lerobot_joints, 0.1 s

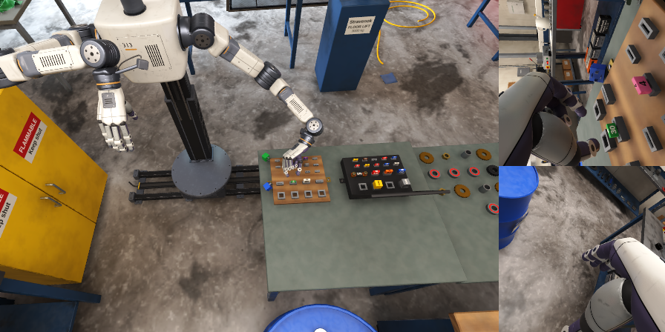R joints 113 18 -84 100 -103 94 -98, 521 19 1381, 0 0 -100, 100 0 0, 96, tips 15 -12 123, 21 106 124, 4 106 125, -13 107 122, -28 104 102. L joints -3 46 18 62 107 -71 -147, 478 551 956, 73 2 -69, -11 99 -9, 19, tips 15 -23 125, 16 -71 126, 6 -43 74, -10 -40 66, -21 -39 59. Torso joints 891. Base. Camera 1044 363 2019, -50 0 -86, 7 100 -4
{"right_j1.pos": 113.2, "right_j2.pos": 17.7, "right_j3.pos": -84.4, "right_j4.pos": 100.2, "right_j5.pos": -102.7, "right_j6.pos": 93.6, "right_j7.pos": -98.5, "right_grip.pos": 100, "right_thumb_x.pos": 15.0, "right_thumb_y.pos": -12.0, "right_thumb_z.pos": 123.1, "right_index_x.pos": 21.1, "right_index_y.pos": 105.6, "right_index_z.pos": 124.2, "right_middle_x.pos": 4.0, "right_middle_y.pos": 106.3, "right_middle_z.pos": 125.3, "right_ring_x.pos": -12.5, "right_ring_y.pos": 106.7, "right_ring_z.pos": 121.6, "right_little_x.pos": -28.1, "right_little_y.pos": 104.4, "right_little_z.pos": 102.2, "left_j1.pos": -2.9, "left_j2.pos": 46.2, "left_j3.pos": 17.7, "left_j4.pos": 62.3, "left_j5.pos": 107.1, "left_j6.pos": -71.5, "left_j7.pos": -146.9, "left_grip.pos": 19, "left_thumb_x.pos": 15.1, "left_thumb_y.pos": -23.3, "left_thumb_z.pos": 124.6, "left_index_x.pos": 15.5, "left_index_y.pos": -70.6, "left_index_z.pos": 125.9, "left_middle_x.pos": 6.3, "left_middle_y.pos": -43.4, "left_middle_z.pos": 74.4, "left_ring_x.pos": -9.6, "left_ring_y.pos": -40.2, "left_ring_z.pos": 65.9, "left_little_x.pos": -21.4, "left_little_y.pos": -39.3, "left_little_z.pos": 59.4, "t1.pos": 890.9, "forward.pos": 0.0, "left.pos": 0.0, "turn_left.pos": 0.0}

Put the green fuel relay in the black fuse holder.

{"right_j1.pos": 113.1, "right_j2.pos": 17.8, "right_j3.pos": -84.5, "right_j4.pos": 100.4, "right_j5.pos": -102.8, "right_j6.pos": 93.5, "right_j7.pos": -98.3, "right_grip.pos": 100, "right_thumb_x.pos": 14.9, "right_thumb_y.pos": -12.0, "right_thumb_z.pos": 123.1, "right_index_x.pos": 21.1, "right_index_y.pos": 105.6, "right_index_z.pos": 124.3, "right_middle_x.pos": 3.9, "right_middle_y.pos": 106.3, "right_middle_z.pos": 125.3, "right_ring_x.pos": -12.6, "right_ring_y.pos": 106.7, "right_ring_z.pos": 121.6, "right_little_x.pos": -28.1, "right_little_y.pos": 104.3, "right_little_z.pos": 102.2, "left_j1.pos": -8.5, "left_j2.pos": 49.2, "left_j3.pos": 17.6, "left_j4.pos": 69.7, "left_j5.pos": 107.4, "left_j6.pos": -66.5, "left_j7.pos": -127.7, "left_grip.pos": 23, "left_thumb_x.pos": 15.2, "left_thumb_y.pos": -20.6, "left_thumb_z.pos": 124.6, "left_index_x.pos": 15.4, "left_index_y.pos": -73.1, "left_index_z.pos": 125.9, "left_middle_x.pos": 6.3, "left_middle_y.pos": -43.4, "left_middle_z.pos": 74.5, "left_ring_x.pos": -10.2, "left_ring_y.pos": -40.1, "left_ring_z.pos": 66.4, "left_little_x.pos": -21.4, "left_little_y.pos": -39.5, "left_little_z.pos": 59.7, "t1.pos": 892.5, "forward.pos": 0.0, "left.pos": 0.1, "turn_left.pos": 0.0}
